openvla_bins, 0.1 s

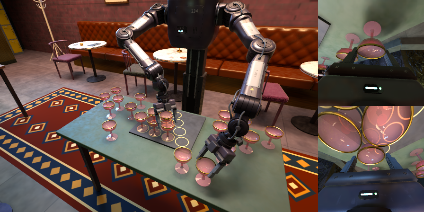R 48 92 877, 19 97 17, 91 -24 34, 87. L 186 241 660, -48 81 33, 30 51 -81, 79. Base. Camera 1399, -2 -85 -53

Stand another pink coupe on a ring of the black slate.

128 119 123 128 128 128 203 128 120 123 128 128 128 160 128 128 128
